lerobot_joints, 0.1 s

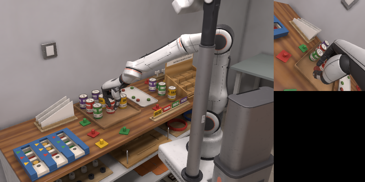R joints -42 -7 129 -48 26 39, 471 314 129, 14 -6 -99, 87 48 9, 6, tips 21 46 177, 22 86 178, 9 62 99, -14 58 89, -30 57 80. Torso joints 479. Base. Camera -713 709 820, 82 -38 -44, -42 -91 0
{"j1.pos": -42.4, "j2.pos": -6.9, "j3.pos": 129.2, "j4.pos": -48.0, "j5.pos": 25.5, "j6.pos": 38.9, "grip.pos": 5, "thumb_x.pos": 21.4, "thumb_y.pos": 46.1, "thumb_z.pos": 176.8, "index_x.pos": 22.0, "index_y.pos": 85.7, "index_z.pos": 178.2, "middle_x.pos": 8.6, "middle_y.pos": 61.8, "middle_z.pos": 99.4, "ring_x.pos": -13.9, "ring_y.pos": 58.1, "ring_z.pos": 88.5, "little_x.pos": -30.0, "little_y.pos": 56.9, "little_z.pos": 79.5, "t1.pos": 478.6, "forward.pos": 0.0, "left.pos": 0.0, "turn_left.pos": 0.0}

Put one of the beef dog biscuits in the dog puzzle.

{"j1.pos": -51.7, "j2.pos": -3.0, "j3.pos": 125.8, "j4.pos": -59.7, "j5.pos": 33.7, "j6.pos": 55.9, "grip.pos": 0, "thumb_x.pos": 21.6, "thumb_y.pos": 49.4, "thumb_z.pos": 176.1, "index_x.pos": 22.6, "index_y.pos": 83.1, "index_z.pos": 177.4, "middle_x.pos": 8.5, "middle_y.pos": 61.5, "middle_z.pos": 98.9, "ring_x.pos": -14.1, "ring_y.pos": 57.9, "ring_z.pos": 88.7, "little_x.pos": -29.4, "little_y.pos": 56.7, "little_z.pos": 80.1, "t1.pos": 478.6, "forward.pos": 0.0, "left.pos": -0.1, "turn_left.pos": 0.0}
